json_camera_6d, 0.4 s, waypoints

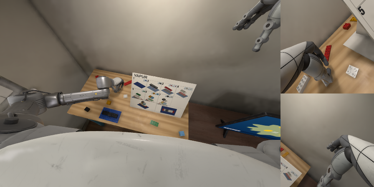R 360 -196 322, 2 48 87, 10 -87 48, 104, tips 9 -10 133, 25 112 135, 7 113 135, -11 113 131. L -168 -45 823, 0 49 87, -49 76 -43, 1, tips 18 -38 122, 19 -63 123, 7 -47 79, -11 -44 71. Base. Head 6 60. Camera 764, 0 -48 -88
{"right": {"position": [0.360, -0.196, 0.322], "rotation": [-0.995, -0.078, 0.063, 0.098, -0.871, 0.481], "gripper": 0.104, "thumb": [0.009, -0.010, 0.133], "index": [0.025, 0.112, 0.135], "middle": [0.007, 0.113, 0.135], "ring": [-0.011, 0.113, 0.131]}, "left": {"position": [-0.168, -0.045, 0.823], "rotation": [0.874, 0.424, -0.237, -0.486, 0.763, -0.426], "gripper": 0.001, "thumb": [0.018, -0.038, 0.122], "index": [0.019, -0.063, 0.123], "middle": [0.007, -0.047, 0.079], "ring": [-0.011, -0.044, 0.071]}, "base": [0.000, 0.000, 0.000], "head": [0.098, 1.050]}

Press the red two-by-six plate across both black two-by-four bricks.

{"right": {"position": [0.360, -0.196, 0.322], "rotation": [-0.995, -0.078, 0.062, 0.098, -0.871, 0.481], "gripper": 0.104, "thumb": [0.009, -0.010, 0.133], "index": [0.025, 0.112, 0.135], "middle": [0.007, 0.113, 0.135], "ring": [-0.011, 0.113, 0.131]}, "left": {"position": [-0.122, -0.121, 0.875], "rotation": [0.818, 0.506, -0.273, -0.575, 0.719, -0.390], "gripper": 0.000, "thumb": [0.018, -0.042, 0.121], "index": [0.019, -0.059, 0.122], "middle": [0.007, -0.047, 0.079], "ring": [-0.011, -0.044, 0.070]}, "base": [0.000, 0.000, 0.000], "head": [0.098, 1.049]}
